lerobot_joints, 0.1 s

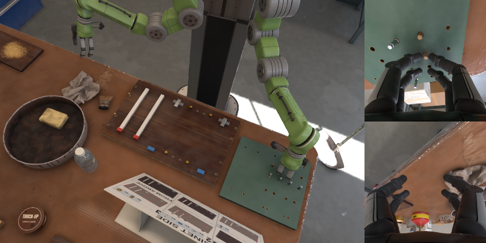R joints 78 -31 76 73 56 -126 -76, 216 -595 95, 24 -24 -94, 68 73 -1, 72, tips 18 -44 146, 18 44 146, -18 44 146, -18 -44 146. L joints 25 -10 75 38 33 -118 -9, 501 427 39, 7 15 -99, -93 38 -1, 10, tips 18 13 146, 18 -13 147, -18 -14 146, -18 13 147. Torso joints 650. Base. Camera 983 112 1064, -48 -12 -87, -30 95 3
{"right_j1.pos": 77.7, "right_j2.pos": -30.7, "right_j3.pos": 76.2, "right_j4.pos": 72.8, "right_j5.pos": 55.7, "right_j6.pos": -126.3, "right_j7.pos": -76.4, "right_grip.pos": 57, "right_thumb_x.pos": 18.2, "right_thumb_y.pos": -43.9, "right_thumb_z.pos": 146.4, "right_index_x.pos": 18.4, "right_index_y.pos": 44.0, "right_index_z.pos": 146.1, "right_middle_x.pos": -18.4, "right_middle_y.pos": 43.6, "right_middle_z.pos": 146.1, "right_ring_x.pos": -18.4, "right_ring_y.pos": -44.0, "right_ring_z.pos": 146.0, "left_j1.pos": 25.4, "left_j2.pos": -9.6, "left_j3.pos": 75.0, "left_j4.pos": 37.8, "left_j5.pos": 33.4, "left_j6.pos": -117.8, "left_j7.pos": -9.0, "left_grip.pos": 8, "left_thumb_x.pos": 18.1, "left_thumb_y.pos": 13.3, "left_thumb_z.pos": 146.4, "left_index_x.pos": 18.4, "left_index_y.pos": -13.1, "left_index_z.pos": 146.6, "left_middle_x.pos": -18.4, "left_middle_y.pos": -13.5, "left_middle_z.pos": 146.3, "left_ring_x.pos": -18.4, "left_ring_y.pos": 13.0, "left_ring_z.pos": 146.6, "t1.pos": 650.1, "forward.pos": 0.0, "left.pos": 0.0, "turn_left.pos": 0.0}

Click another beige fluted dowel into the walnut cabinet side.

{"right_j1.pos": 77.7, "right_j2.pos": -30.7, "right_j3.pos": 76.2, "right_j4.pos": 72.8, "right_j5.pos": 55.7, "right_j6.pos": -126.3, "right_j7.pos": -76.4, "right_grip.pos": 58, "right_thumb_x.pos": 18.2, "right_thumb_y.pos": -44.4, "right_thumb_z.pos": 146.4, "right_index_x.pos": 18.4, "right_index_y.pos": 44.3, "right_index_z.pos": 146.1, "right_middle_x.pos": -18.4, "right_middle_y.pos": 44.0, "right_middle_z.pos": 146.1, "right_ring_x.pos": -18.4, "right_ring_y.pos": -44.4, "right_ring_z.pos": 146.0, "left_j1.pos": 25.4, "left_j2.pos": -9.6, "left_j3.pos": 75.0, "left_j4.pos": 37.8, "left_j5.pos": 33.4, "left_j6.pos": -117.8, "left_j7.pos": -9.0, "left_grip.pos": 2, "left_thumb_x.pos": 18.1, "left_thumb_y.pos": 9.4, "left_thumb_z.pos": 146.4, "left_index_x.pos": 18.4, "left_index_y.pos": -8.2, "left_index_z.pos": 146.6, "left_middle_x.pos": -18.4, "left_middle_y.pos": -9.6, "left_middle_z.pos": 146.2, "left_ring_x.pos": -18.4, "left_ring_y.pos": 8.1, "left_ring_z.pos": 146.5, "t1.pos": 650.1, "forward.pos": 0.0, "left.pos": 0.0, "turn_left.pos": 0.0}
